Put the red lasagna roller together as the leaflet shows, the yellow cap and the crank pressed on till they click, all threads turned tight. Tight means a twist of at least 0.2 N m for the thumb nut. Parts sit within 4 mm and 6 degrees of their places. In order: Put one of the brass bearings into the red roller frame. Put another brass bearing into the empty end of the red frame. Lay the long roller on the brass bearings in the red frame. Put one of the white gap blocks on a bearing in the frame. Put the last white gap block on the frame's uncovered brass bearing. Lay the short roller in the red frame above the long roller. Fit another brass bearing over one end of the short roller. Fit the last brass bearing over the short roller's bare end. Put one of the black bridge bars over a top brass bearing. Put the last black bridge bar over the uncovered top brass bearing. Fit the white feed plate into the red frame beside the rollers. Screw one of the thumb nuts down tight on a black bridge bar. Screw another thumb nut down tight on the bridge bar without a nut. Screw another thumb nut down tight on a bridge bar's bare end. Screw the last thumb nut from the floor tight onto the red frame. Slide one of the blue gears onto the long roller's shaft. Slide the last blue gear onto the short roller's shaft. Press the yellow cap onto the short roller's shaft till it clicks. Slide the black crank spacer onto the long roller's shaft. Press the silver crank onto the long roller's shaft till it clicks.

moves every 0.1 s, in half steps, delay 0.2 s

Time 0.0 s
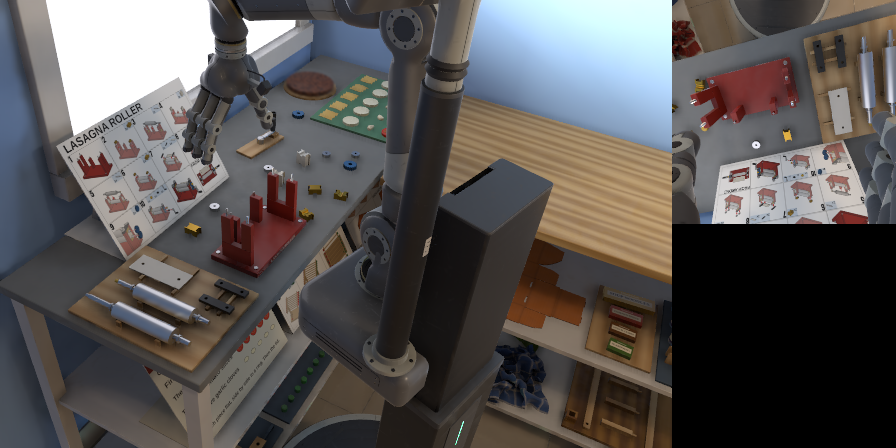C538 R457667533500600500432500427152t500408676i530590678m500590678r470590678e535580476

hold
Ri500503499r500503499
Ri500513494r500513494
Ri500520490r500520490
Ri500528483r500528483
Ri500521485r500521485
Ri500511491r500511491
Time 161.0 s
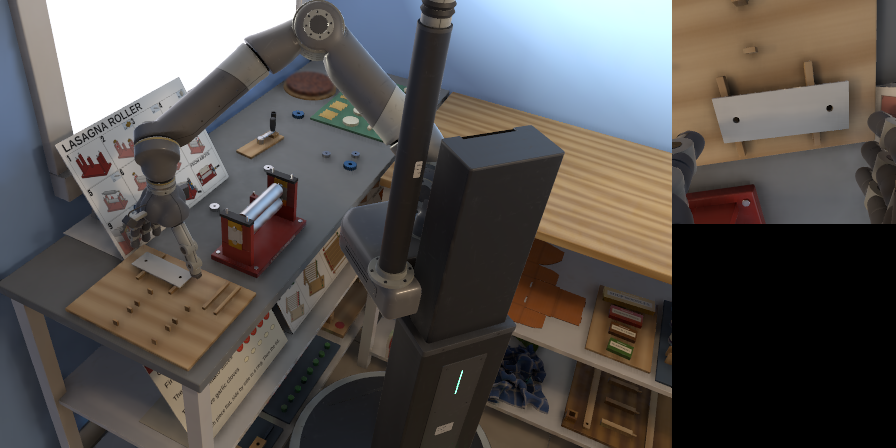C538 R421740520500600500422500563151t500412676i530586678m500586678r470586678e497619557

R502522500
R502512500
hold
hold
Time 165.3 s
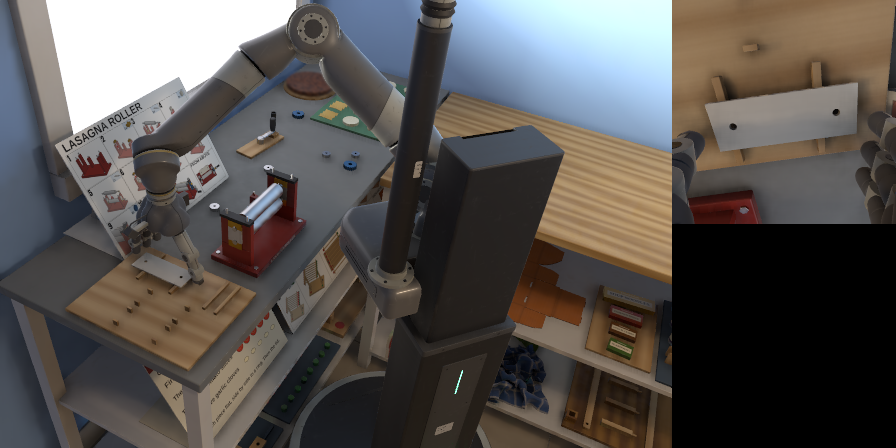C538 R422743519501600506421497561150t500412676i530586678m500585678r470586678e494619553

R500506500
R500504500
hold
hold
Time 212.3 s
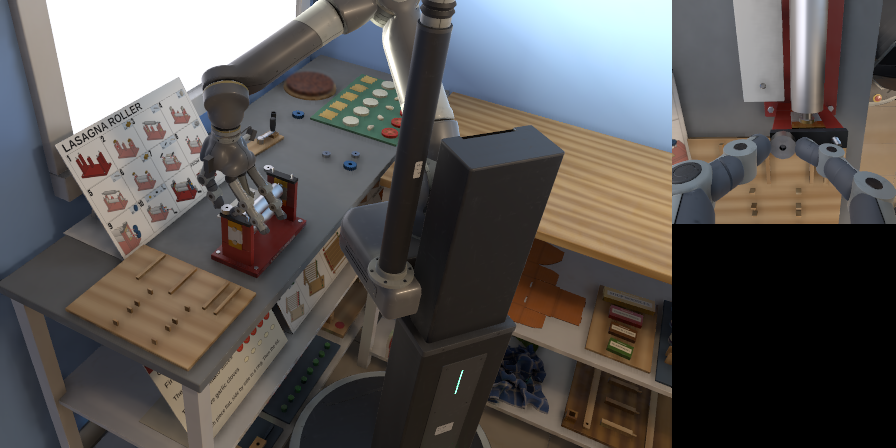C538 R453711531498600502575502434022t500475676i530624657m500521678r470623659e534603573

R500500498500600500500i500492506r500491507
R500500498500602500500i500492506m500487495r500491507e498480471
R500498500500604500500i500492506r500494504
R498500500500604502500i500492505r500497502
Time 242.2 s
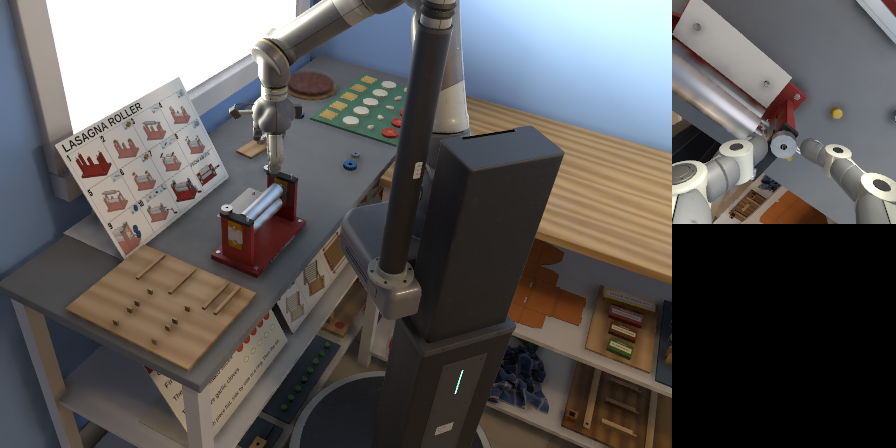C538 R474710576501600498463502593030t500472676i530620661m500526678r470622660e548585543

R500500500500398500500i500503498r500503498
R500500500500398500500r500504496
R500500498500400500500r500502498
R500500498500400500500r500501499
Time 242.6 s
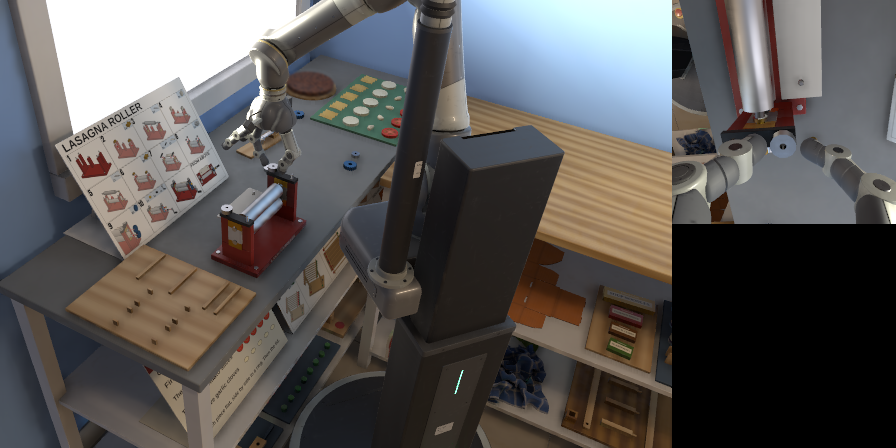C538 R475710576502600499404502529031t500472676i530625657m500526678r470624657e549585546

R500500500500398500500
R500500500500396498500e512506521
R500500498500396498500
R500500498500394500500
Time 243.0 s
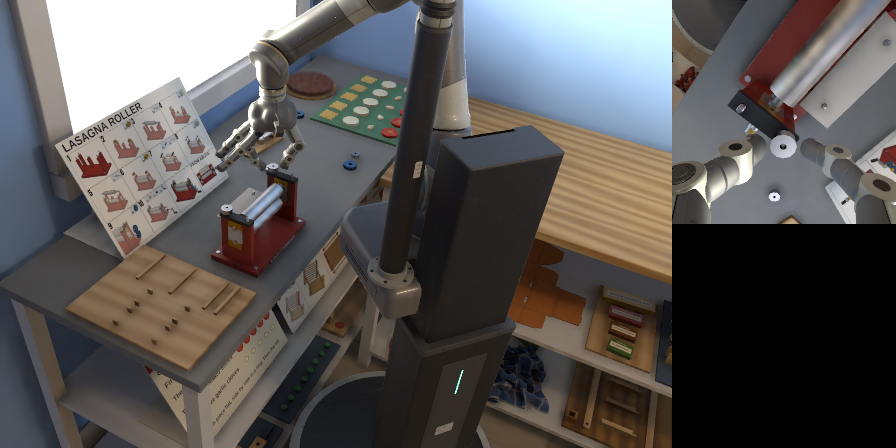C538 R474710576502600501408502461031t500472676i530625657m500526678r470625657e551586549

R502500498500394500500
R502500500500394500500
R502500500500394500500e522512533
R502500500500394498500
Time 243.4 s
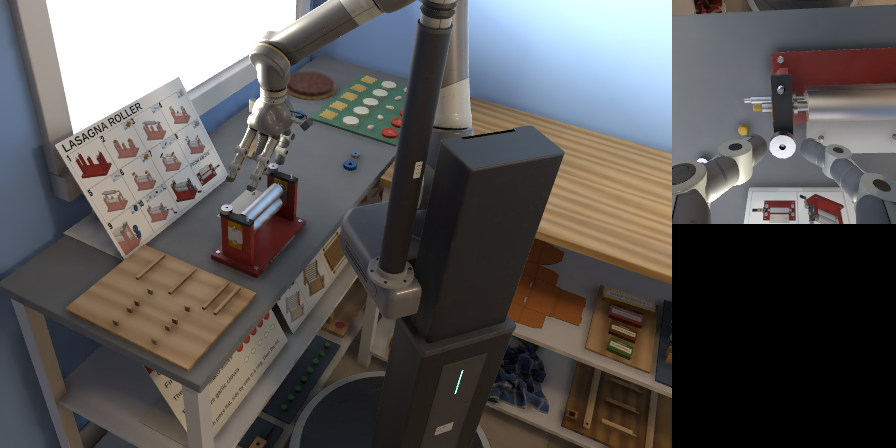C538 R475710576500600502477502403031t500471676i530625657m500526678r470625657e555587553

R502500500500394500500
R500502500500394500500
R502506500500394500500
R500506500500426500500
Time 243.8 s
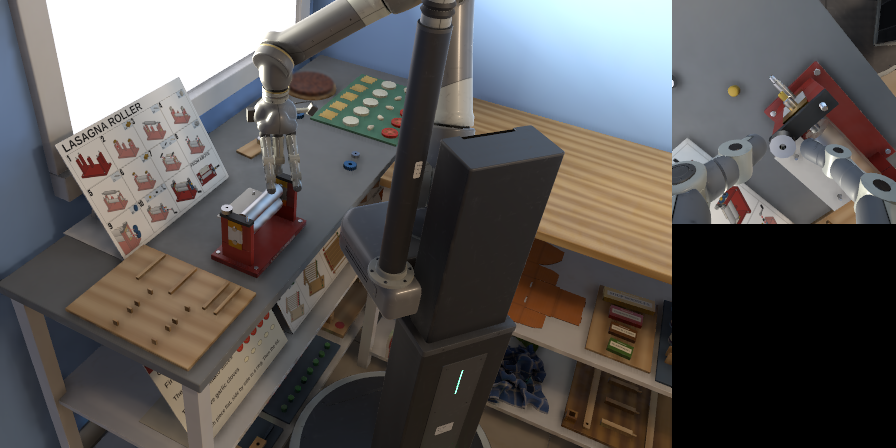C538 R475710576499600502547503412031t500471676i530625657m500526678r470625657e560590562

R500502500500472500500
hold
R500500500
hold
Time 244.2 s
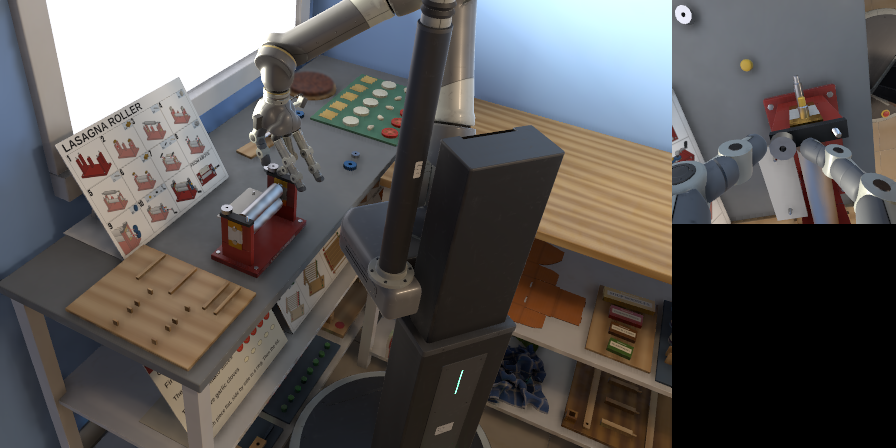C538 R475711576498600502574503433031t500471676i530625657m500526678r470625657e562593566

hold
Rt500504500m500496500
R500500500500504500500
R500500500500510500500t500504500m500496500
R500500500500522500500t500504500m500496500
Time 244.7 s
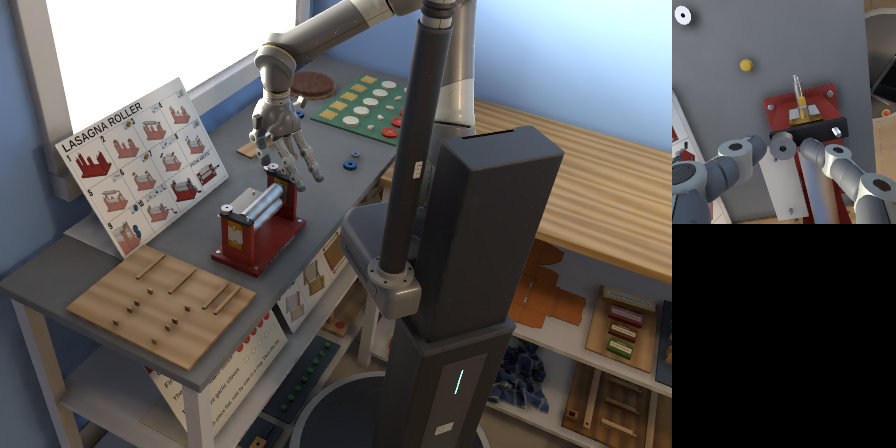C538 R475711576498600502573503431026t500474676i530625657m500523678r470625657e562593566

R500500500500556500500t500504500m500496500
R500500498500590500500t500499500m500499500
R500500498500604500500t500502499i500499501m500496498r500499501
R498500500500604500500t500506498i500496504m500491497r500493506
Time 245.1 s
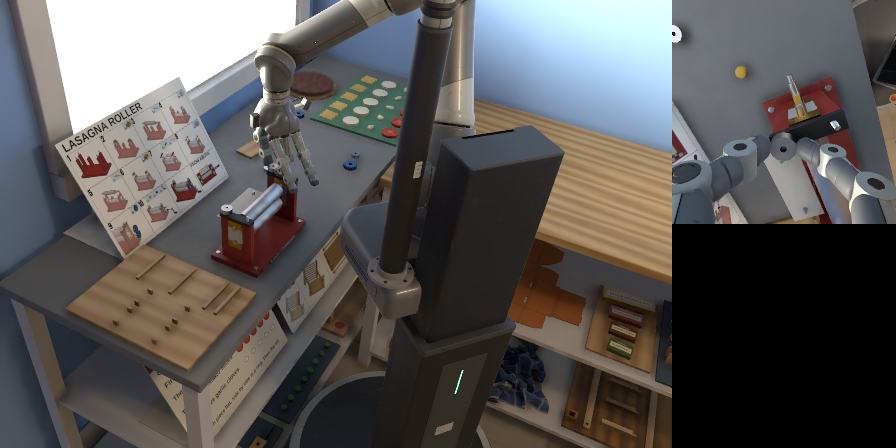C538 R475711576499600502547503412022t500476676i530625657m500521678r470625657e559590561

R498500500500604500500t500510497i500491507m500488496
R500498500500604500500t500509497i500491507m500488496r500492506
R500498502500604500500t500509497i500492506m500488496r500492506
R500498502500604500500i500492506r500492506
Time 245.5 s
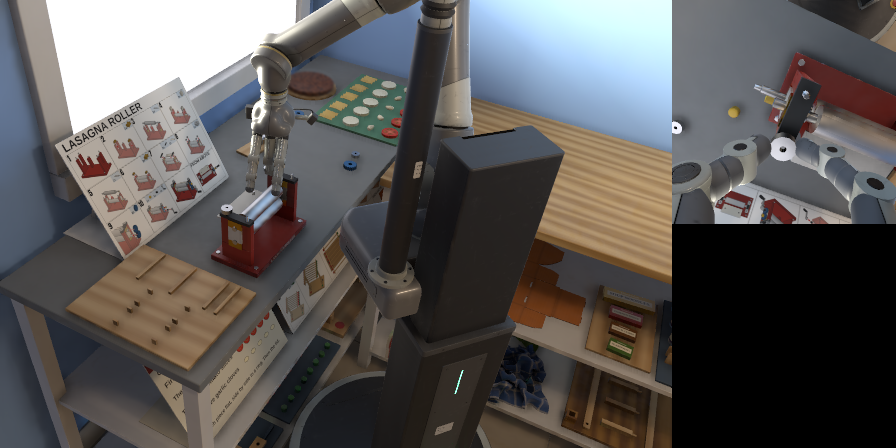C538 R475711576501600502468503405020t500476676i530618662m500520677r470619662e554587553

R500498502500604500500i500492505r500492505
R500498502500604500500i500492505r500492505
R500498500500606500500i500492505r500492505
R500498502502606500500i500492505r500492505
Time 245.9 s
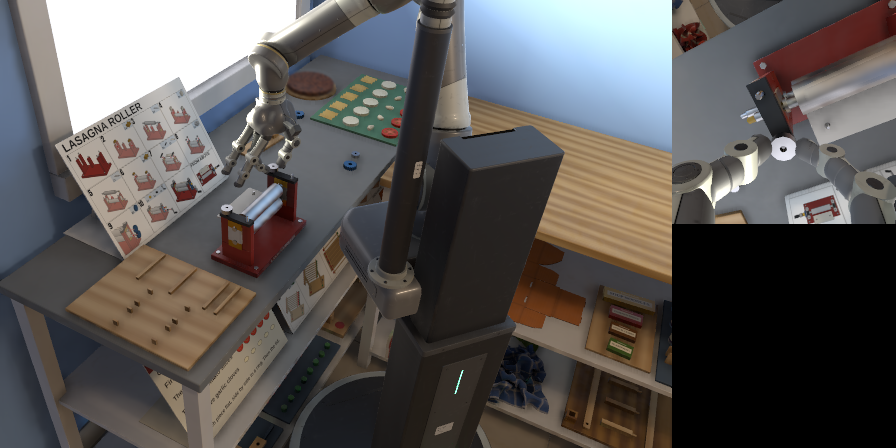C538 R474711576502600501409503458020t500476675i530608669m500520678r470609669e550586549

R500498502502604500500i500493504r500492504e494498490
R500498502500604500500
R502498502500604500500r500496502
R502498500500602500500i500498501r500496502
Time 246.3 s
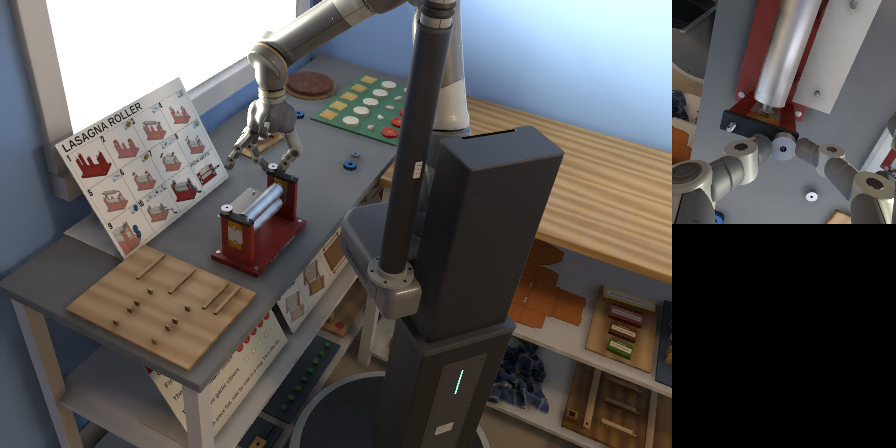C538 R474711576503600499407503537020t500476676i530600674m500520678r470599674e548586547

R502498500500600500500
R502498502500600500500
R502498500502600500500
R502498500502600500500
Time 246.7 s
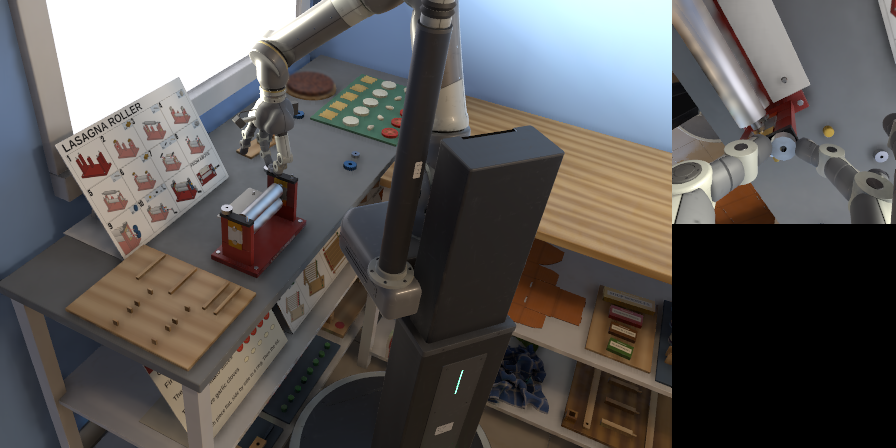C538 R475711576502600497462503592020t500476676i530598675m500520678r470595676e547585543

R502498500500600500500
R502498500500598500500
R502498500502596500500
R502498498502596500500
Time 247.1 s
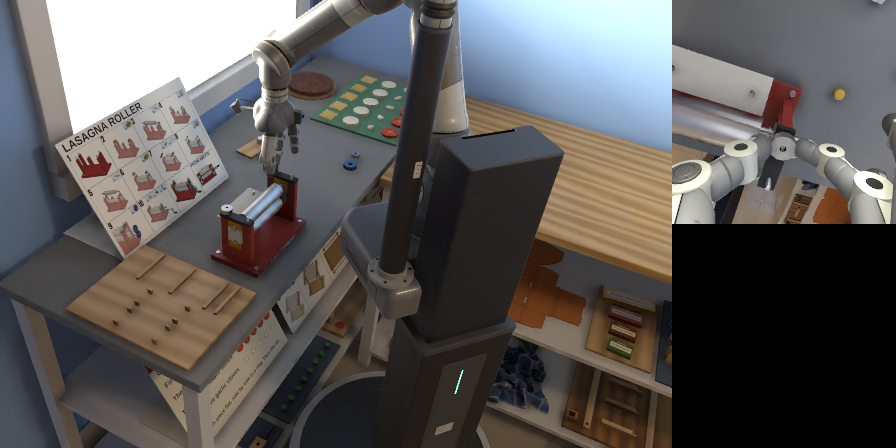C538 R475711576500600498538502593020t500476676i530598675m500520678r470595677e546584540

R502498498500596500500
R502498500500596500500
R500498500500594500500
R500498498502590500500
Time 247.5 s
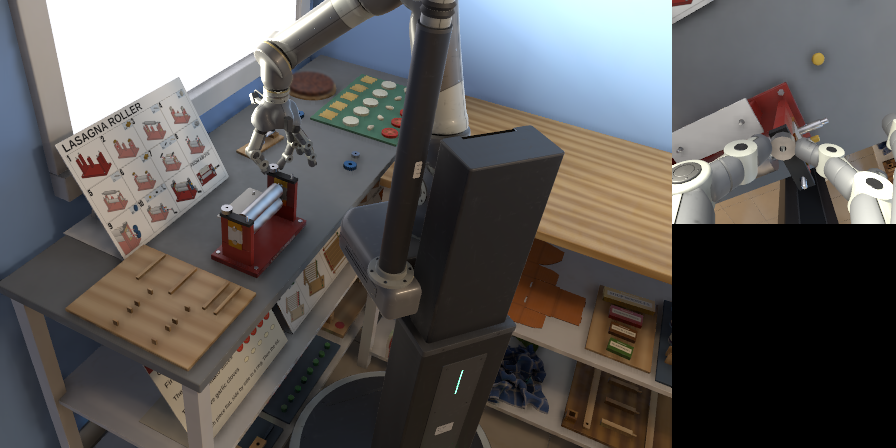C538 R475711576498600499594502533020t500476676i530598675m500520678r470595677e546584537

R500498498502562500500
R500498500500526500500
hold
hold
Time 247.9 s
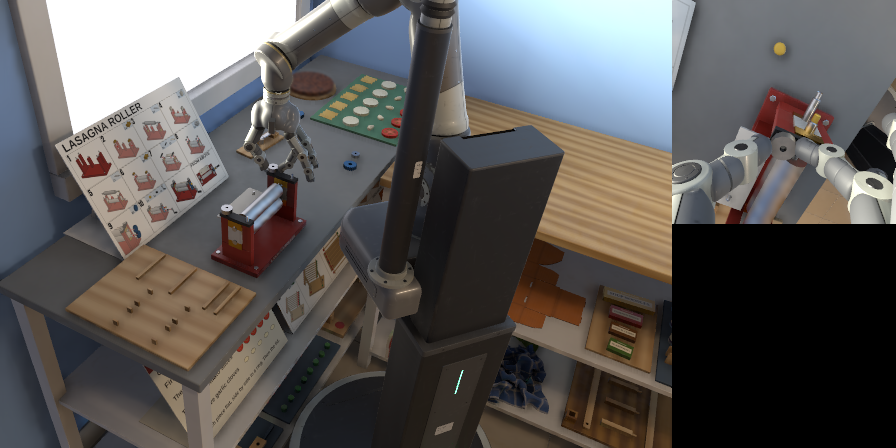C538 R475711576498600500599502487020t500476676i530598675m500520678r470595677e545583536

R502496500500486500500t500505498i500499500m500492497
R502496500500472500500t500501500i500499500m500498500
R500494500500446500500t500499500i500501500m500501500
R500494500500420500500t500498500i500501500m500503500
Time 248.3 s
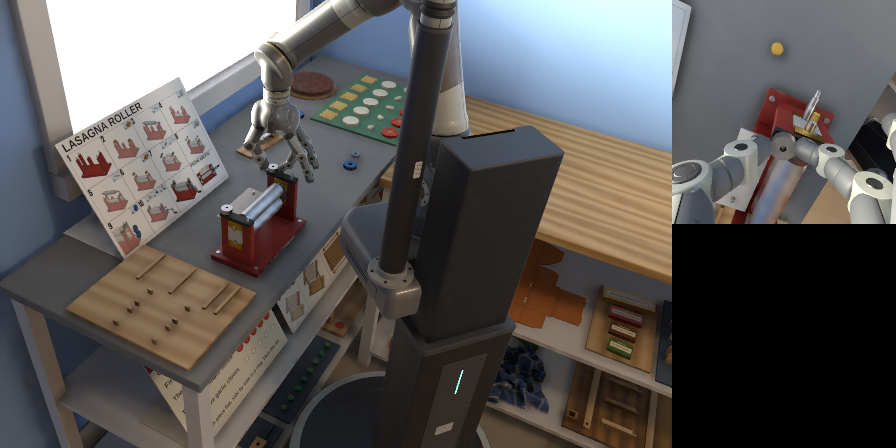C538 R475711576498600500600502494020t500476676i530597676m500520678r470595677e545583536

R500496500500408500500t500496500m500504500e508502512
R500498502500404500500
R500500502498404500500t500498500i500501499m500503500r500502499
R500500500498404500500i500514492r500516491
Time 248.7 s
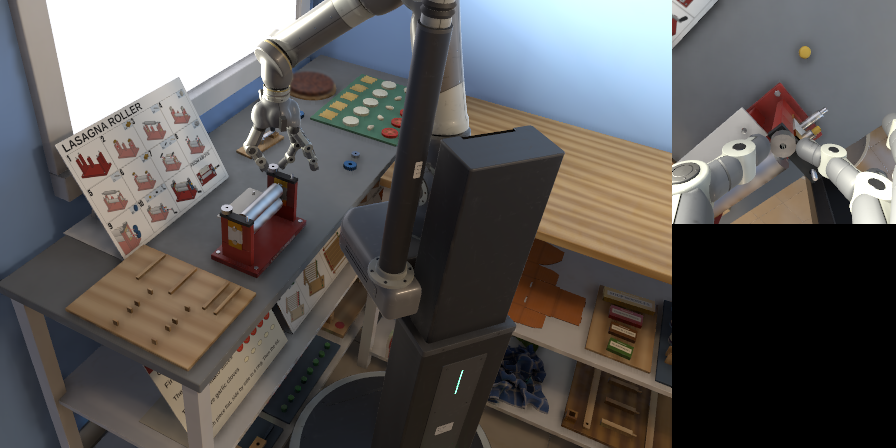C538 R475710576499600499585502553026t500474676i530598675m500523678r470595677e547584538

R500500500500404500500i500516490r500517491
R500500500500402500500i500515490m500501500r500516490
R498500500498400500500i500512491r500515489
R498500500498400500500i500511491r500513490
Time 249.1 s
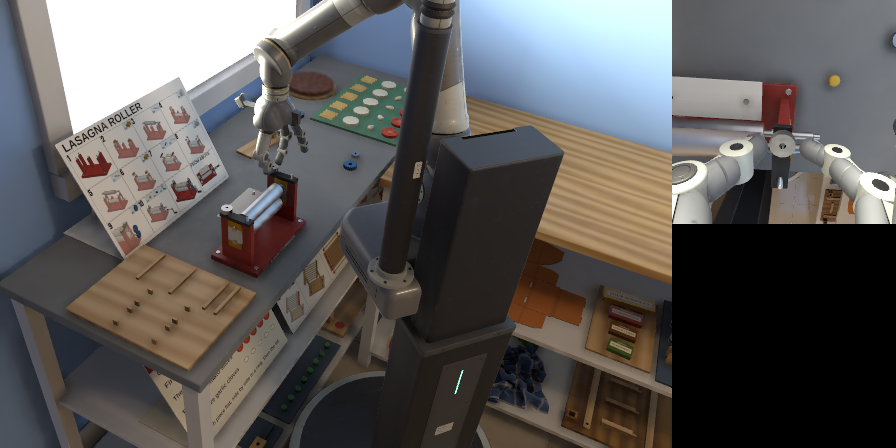C538 R475710576500600498526502597030t500472676i530611668m500525678r470609669e547584540

R500500500500400500500i500508493
R500500500500400500500i500505496r500504496
R500500500500400500500r500501499e506504520
R498500500500400500500r500501499
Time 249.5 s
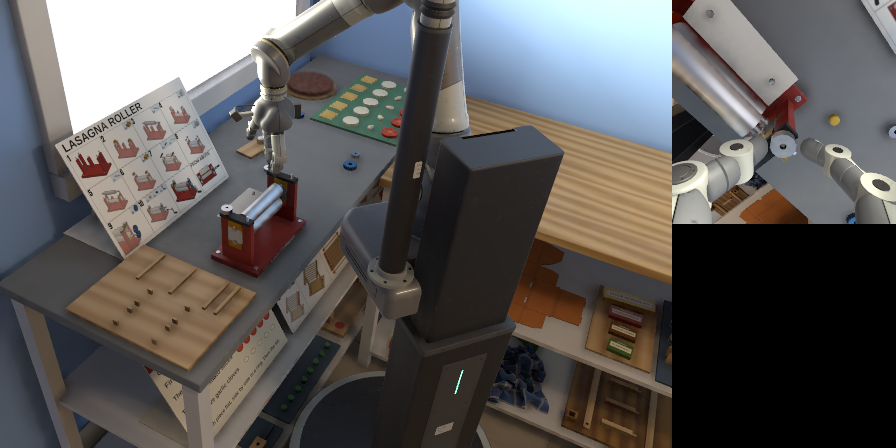C538 R475710576501600498450502587030t500472676i530623658m500526678r470624658e547585543

R500500500500398500500
R500500498500396500500
R500500498500394500500
R500500500500394498500
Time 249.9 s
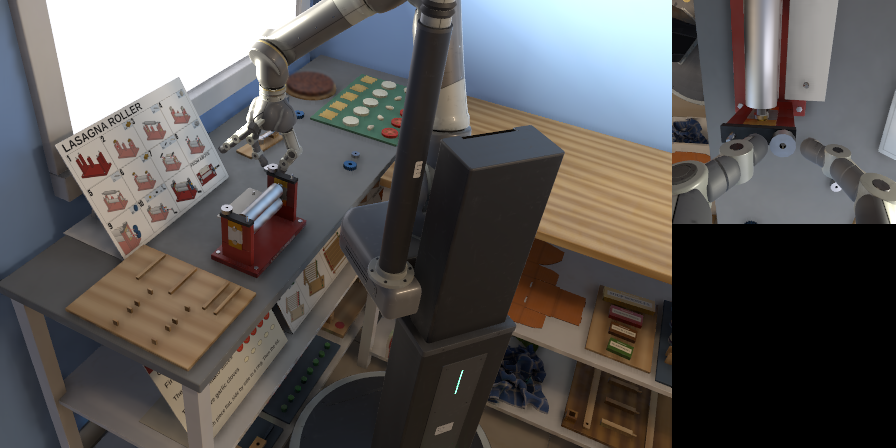C538 R474710576502600500403502525030t500472676i530625657m500526678r470624657e549585546

R502500500500396498500
R500500498498396500500
R500500498498396500500e516506522
R502500500500396500500
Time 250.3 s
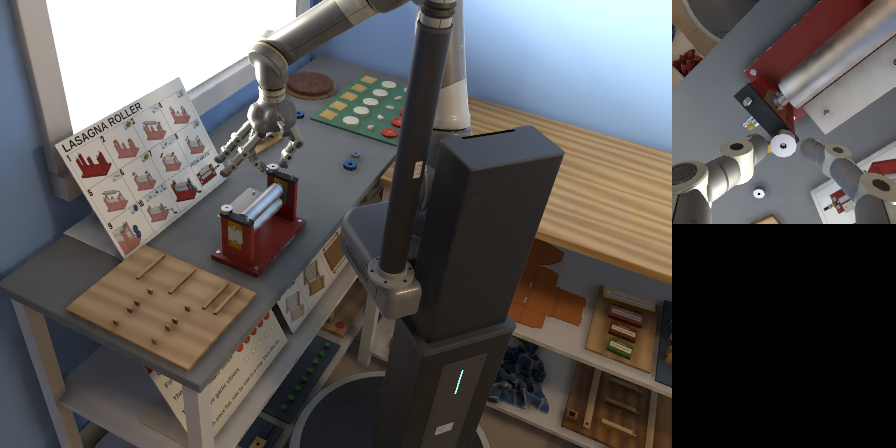C538 R474710576502600501416503446030t500472676i530625657m500526678r470625657e551586549

R502500500500396500500
R502500498500396500500
R502500498500396500500e522510533
R502500500500394500500
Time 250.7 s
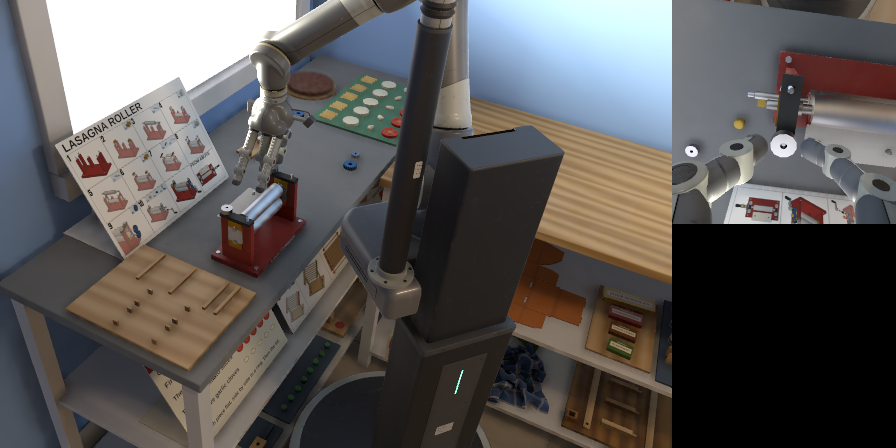C538 R475710576501600502482502402030t500472676i530625657m500526678r470625657e555587554

R502502502500394500500
R500506500500396500500
R500506500500428500500
hold
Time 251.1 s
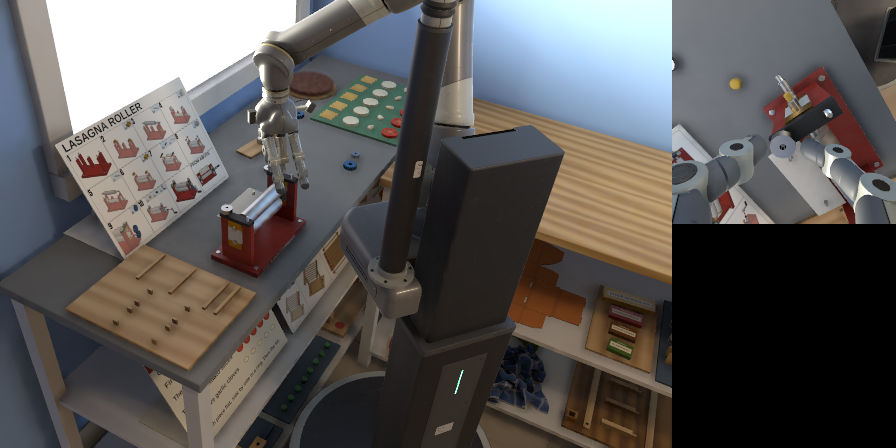C538 R475710576498600502568502426030t500472676i530625657m500526678r470625657e560591563

R500500500500496500500
hold
R500500500
R500500500500502500500t500502500m500497500
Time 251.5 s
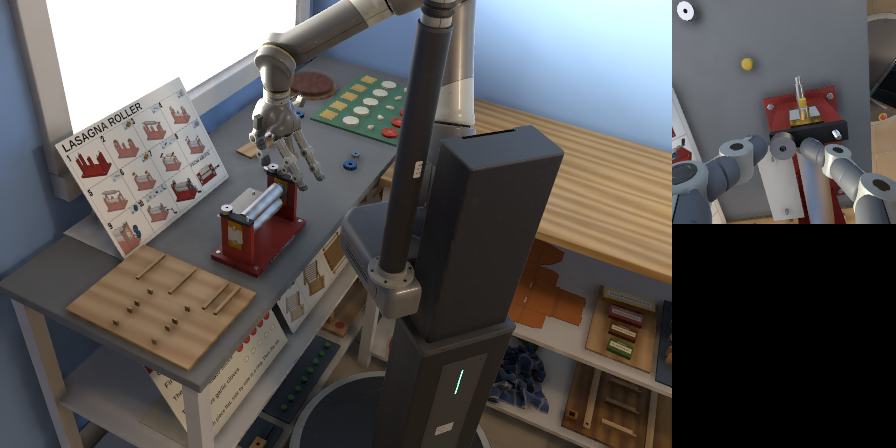C538 R475711576498600502577502436030t500472676i530625657m500526678r470625657e561592565

Rt500505500m500495500
R500500500500504500500m500495500
R502500500500510500500t500505500m500495500
R502500500500518500500t500499500m500495500
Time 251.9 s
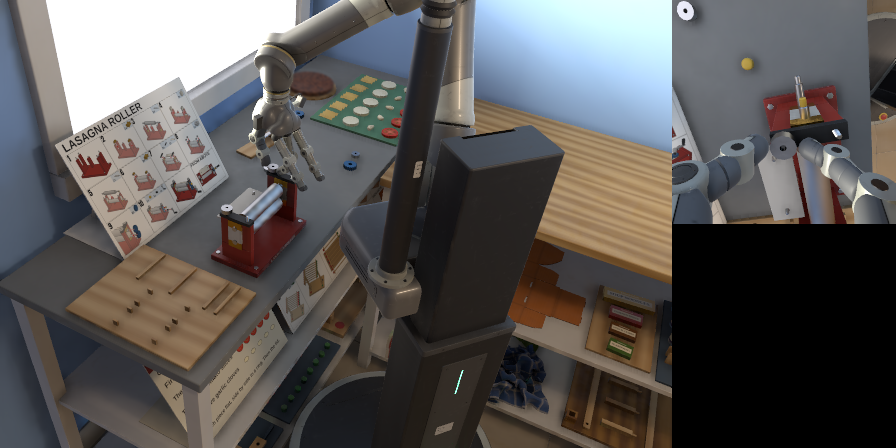C538 R475711576498600502576502435024t500475676i530625657m500523678r470625657e561592564

R500500498500548500500t500502499m500497499
R500500498500584500500t500505498i500498502m500493497r500496503
R498500500500602500500t500510497i500493506m500489495r500493506
R498500500500604500500i500491508m500488496r500492506
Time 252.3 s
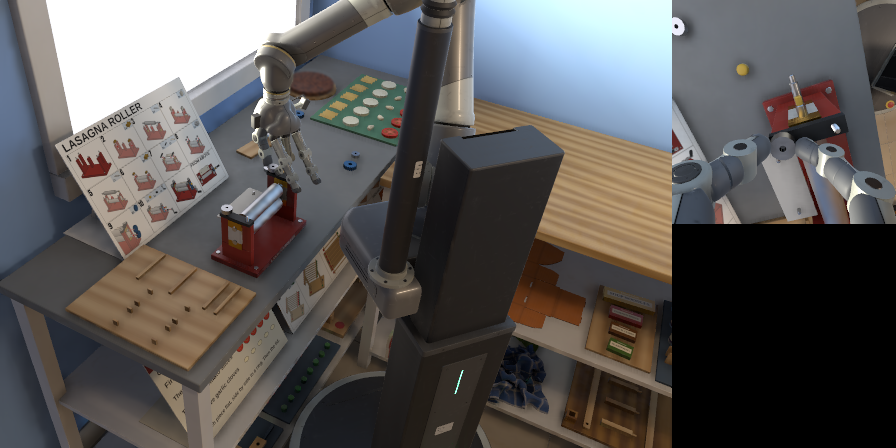C538 R475711576499600502554502416021t500475676i530625657m500520678r470624657e558589560

R498498500500604500500t500510497i500491507m500488496r500492506
R498498500500606500500t500509497i500491506r500492506
R498498500500606500500i500494505r500492505
R498498502500604500500i500498501r500492505
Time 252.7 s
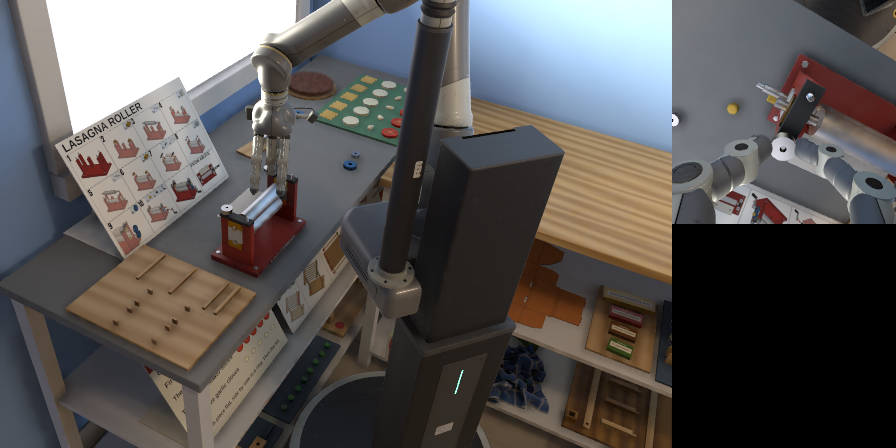C538 R475711576501600502476502403019t500477676i530613667m500519678r470615665e553587553

R500498502500604500500r500492505
R500498502502604500500i500498501r500492505
R500500502502604500500i500495503r500492505
R500498502500604500500i500494503r500492504
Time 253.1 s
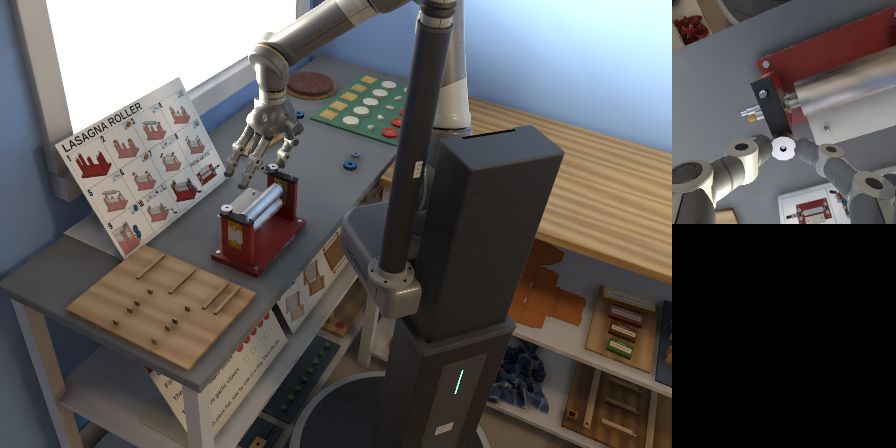C538 R475711576502600501408503461019t500477676i530608670m500520678r470604672e550586548

R500498502500606500500
R500498502500604500500i500496502r500496502
R502498502500604500500i500495502e500500492
R502498502500602500500
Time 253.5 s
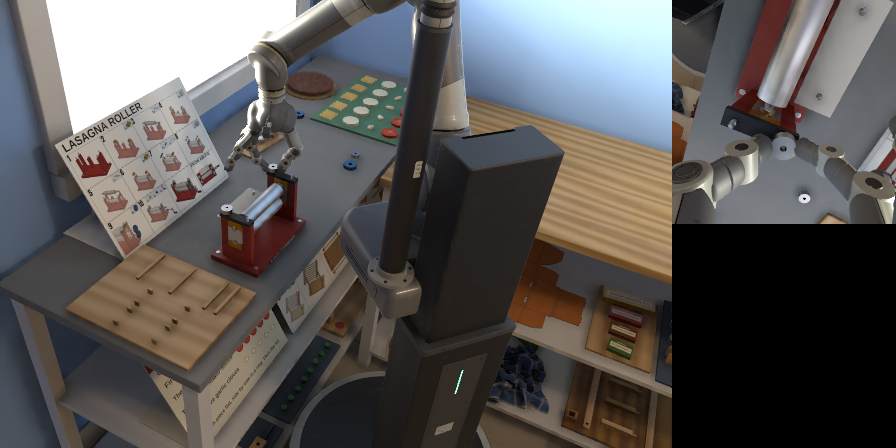C538 R474711576503600499408503540019t500477676i530602673m500520678r470596676e547585545

R502498502502600500500i500496502r500499500
R502498500502600500500i500497501
R502498500500600500500
R502498500500600500500
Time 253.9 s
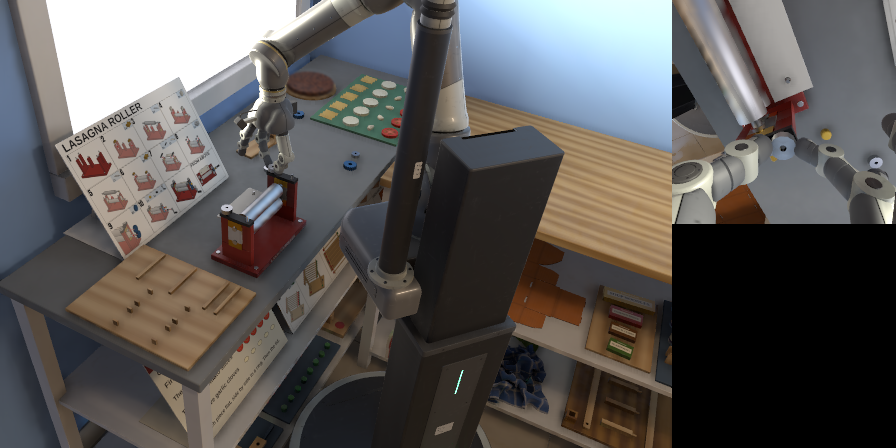C538 R474711576502600498455502589019t500477676i530597675m500520678r470595676e547585543

R502498500500600500500
R502498500502598500500
R502498500502596500500
R502498498500596500500
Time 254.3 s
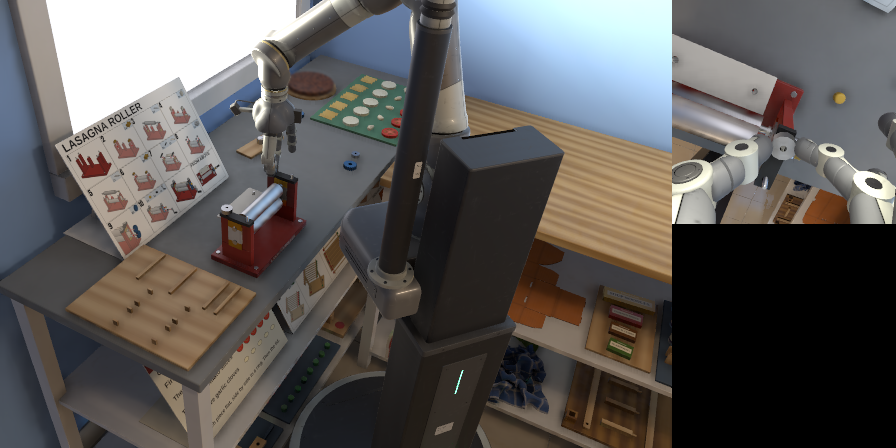C538 R475711576500600498531502595019t500477676i530595676m500519678r470595676e546584540

R502498498500596500500
R502498498500596500500
R502498498502594500500
R502498498502592500500
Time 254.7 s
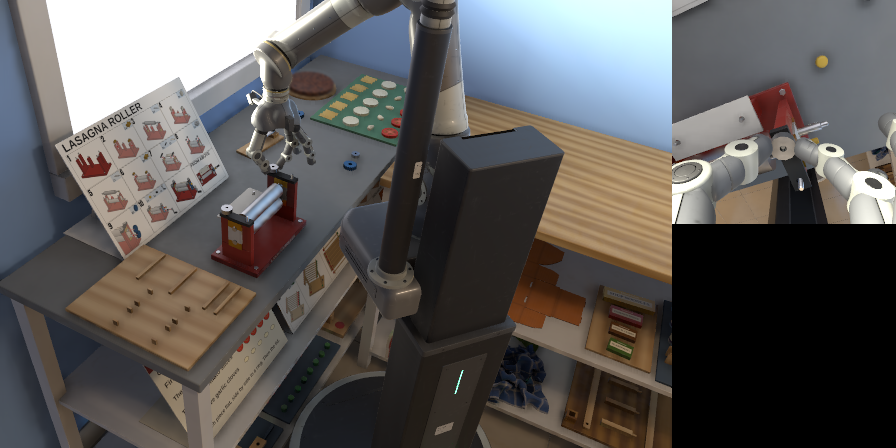C538 R475711576499600499587502549019t500477676i530595676m500519678r470595676e546584537

R502498498500570500500
R500498498500532500500
R500498500500508500500
hold
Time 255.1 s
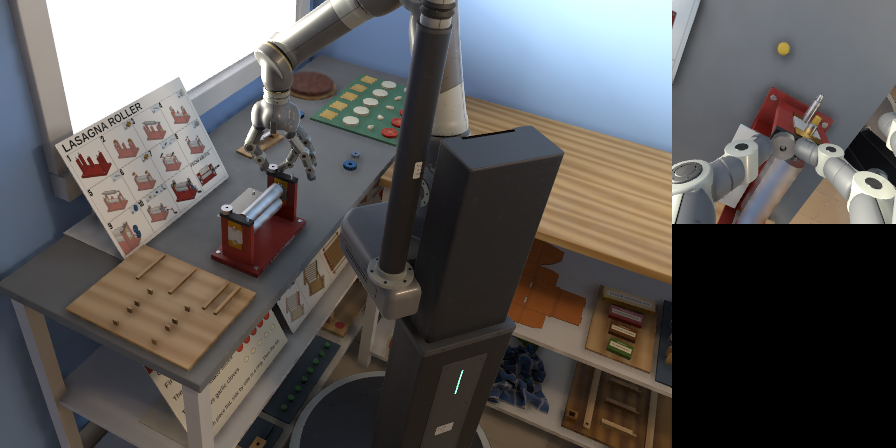C538 R475711576498600500600502491019t500477676i530595676m500520678r470595676e545583536

hold
R502498500500488500500t500504499m500494498
R502496500500472500500t500499500m500499500
R500494500500444500500t500498500m500502500
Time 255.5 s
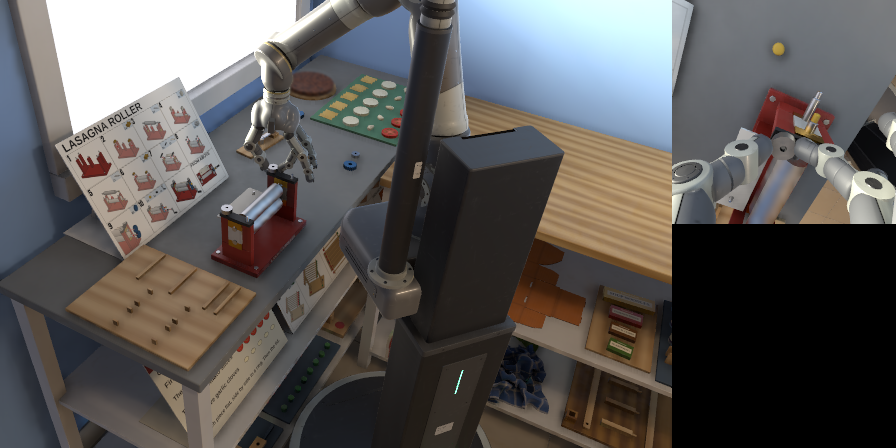C538 R475711576498600500600502494019t500477676i530595676m500520678r470595676e545583536

R500492500500420500500t500497500m500503500
R500496500500408500500t500496500m500504500
R500498502500404500500e504502517
R500500502498404500500t500498500i500511494m500503500r500511494
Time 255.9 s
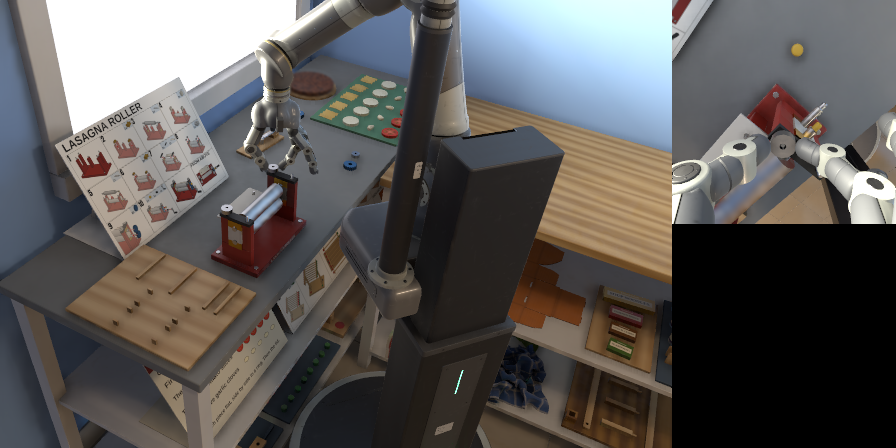C538 R475710576498600499592502539024t500474676i530595676m500522678r470595676e546583536

R500500502498404500500i500520489r500517491
R498500500500404500500i500520488r500517490
R498500498500402500500i500514491r500515490
R500500500500400500500i500511492r500513490
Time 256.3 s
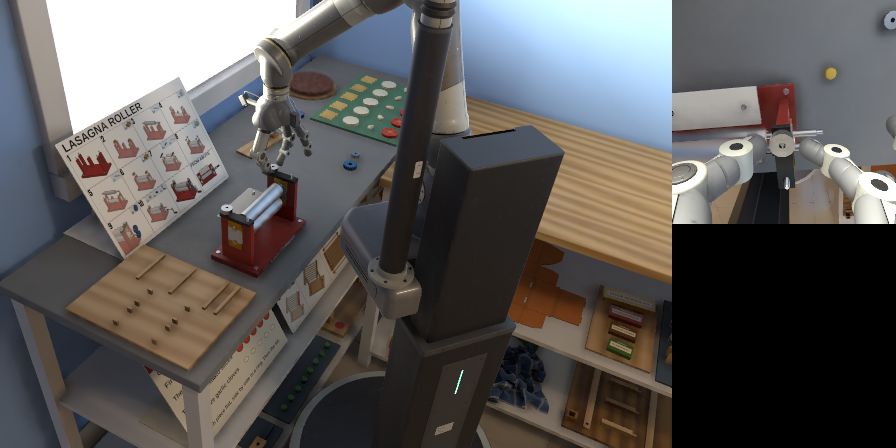C538 R475710576500600498532502595030t500472676i530612667m500525678r470610668e547584540

R500500502500400500500i500508493r500510492
R500500500498400500500i500505495r500507495
R500500500498400500500
R500500500500400500500i500502498
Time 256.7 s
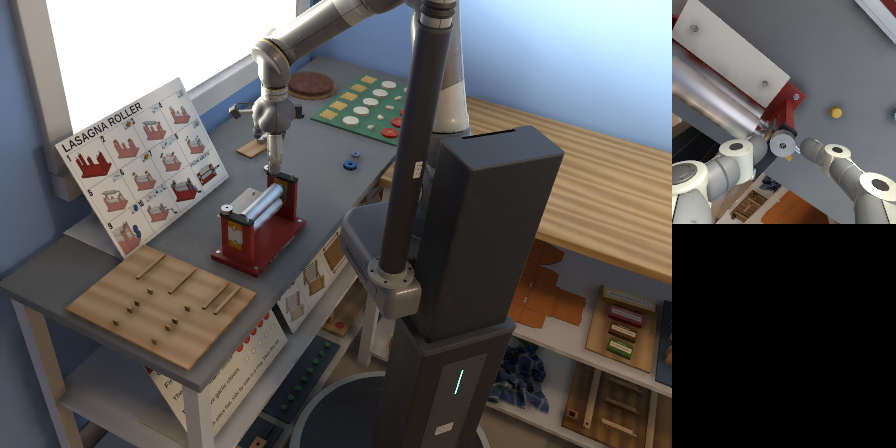C538 R475710576501600498455502589030t500472676i530622658m500526678r470623658e547584542

R498500498500400500500i500501500
R498500498500398500500
R500500500500396500500e509504516
R500498500500394500500i500499500
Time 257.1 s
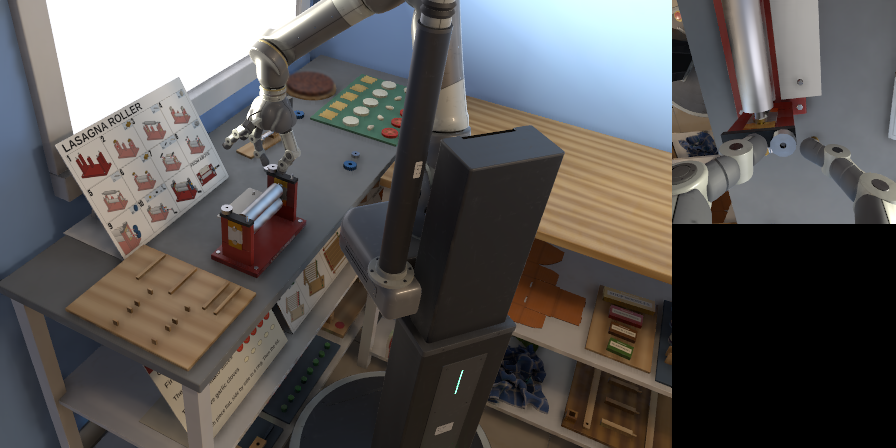C538 R474710576502600499405502531030t500472676i530625656m500526678r470625657e548585544

R502498500500396500500
R500500498500396500500
R500502498500396500500
R502500498500394498500i500501500
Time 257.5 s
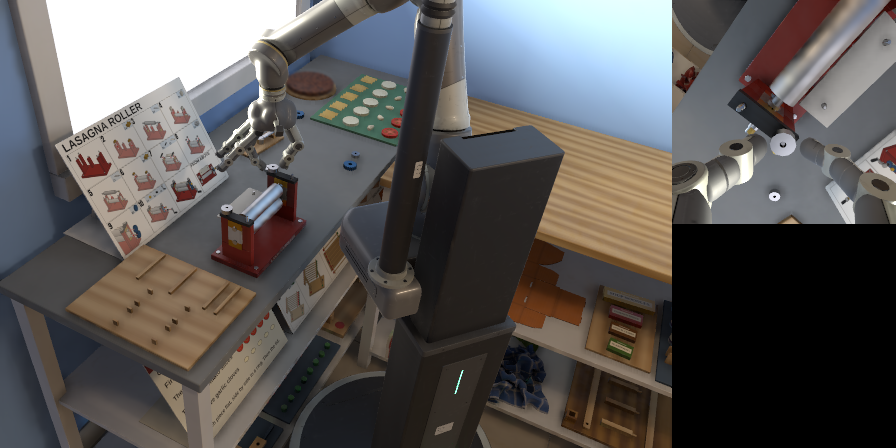C538 R474710576502600501408502461030t500472676i530624657m500526678r470624657e550585547

R502500498500396498500e516506522
R500500500500396500500
R502500500500396500500
R502500500500396500500
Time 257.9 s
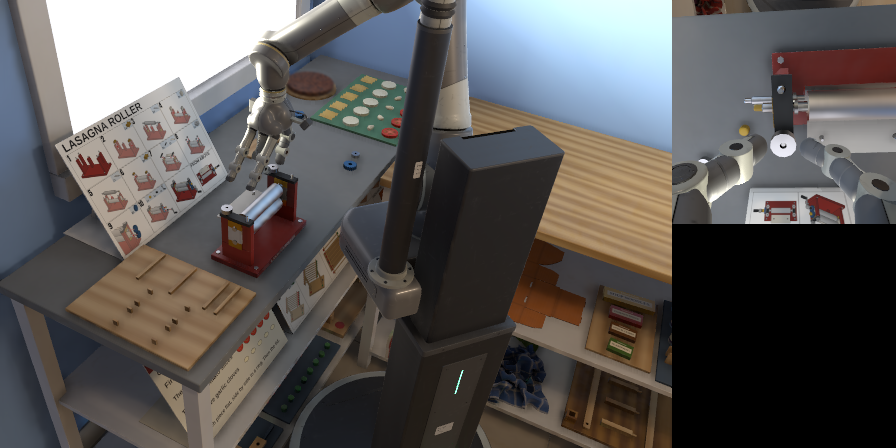C538 R475710576501600502475502403030t500472676i530625656m500526678r470624657e554587551

R500500500498394500500
R502504502498394500500
R502506502500396500500
R500504498500428500500
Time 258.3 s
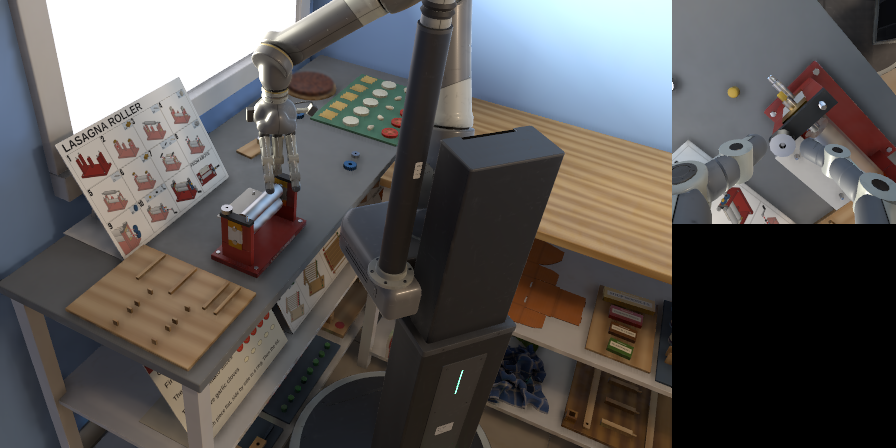C538 R475710576499600502546502411030t500472676i530625657m500526678r470624657e558589559

R500502498500474500500
hold
hold
Rt500503500m500497500
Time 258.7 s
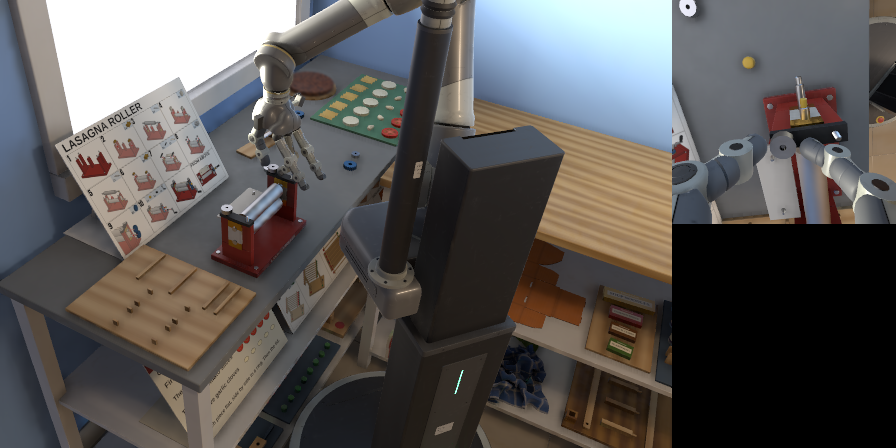C538 R475711576498600501578502438030t500472676i530625657m500526678r470624657e560591562

R500500500500504500500t500505500m500494500
R500500500500512500500t500505500
R500500500500522500500t500505500m500494500
R500500498500556500500t500501500m500494500
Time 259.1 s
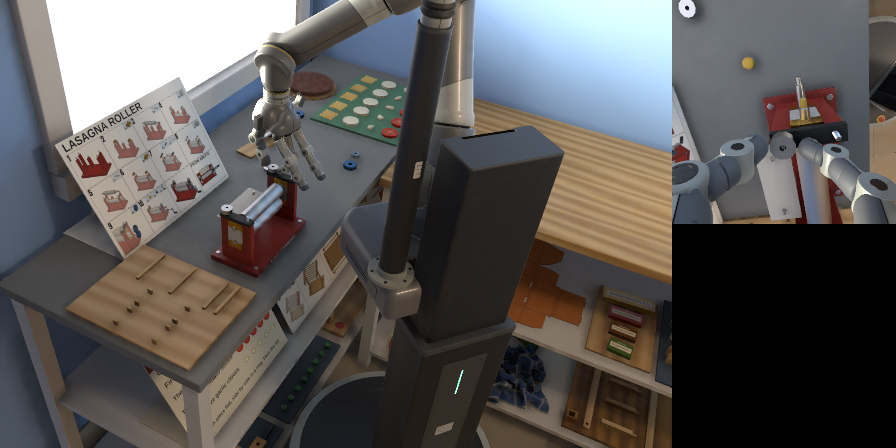C538 R475711576499600501577502436024t500475676i530625657m500522678r470624657e560591562

R500500498500590500500t500503499m500495498
R498500498500602500500t500506498i500497503m500491496r500497503
R498500500500604500500t500510496i500492507m500487494r500493506
R498500502500604500500i500491508r500492506
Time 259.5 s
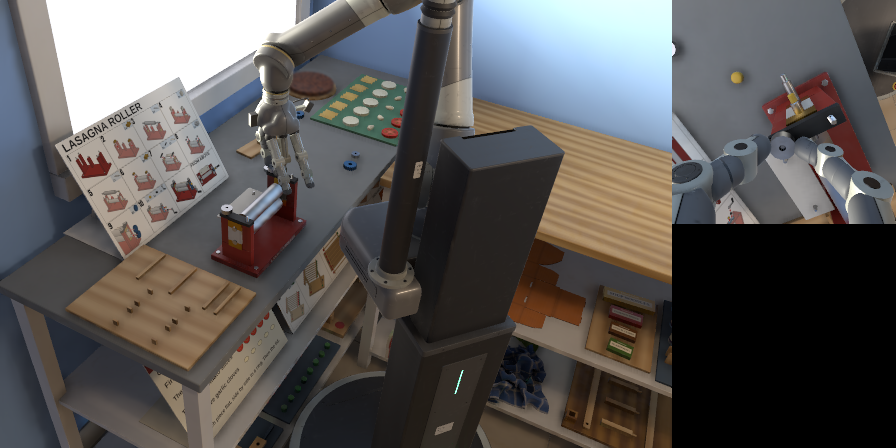C538 R475711575500600502526502403020t500475676i530624657m500519678r470624658e556588555

R500498502502604500500t500510496i500491507m500487495r500492506
R500498500502606500500t500510497i500491506r500492506
R500498500500606500500i500493505r500492505
R500498502500604500500i500492505r500492505
